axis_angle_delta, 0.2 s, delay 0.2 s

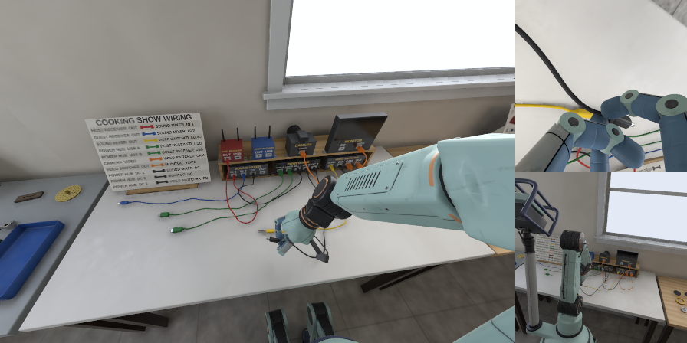R 272 96 60, 5 38 -92, 10 92 38, 15, tips 0 28 100, 9 4 131, -8 3 130. Base. Head -8 45. Camera 61 199 596, 70 -10 -71, -14 -99 0

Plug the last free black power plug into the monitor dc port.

position: 3.1 -5.7 5.7; rotation: -0.18 0.14 -0.97 14.0; gripper: 0.0; thumb: 0.0 0.0 0.2; index: -0.6 0.0 -0.3; middle: 0.6 -0.1 -0.4
base: 0.0 0.0 0.0
head: 0.0 0.1
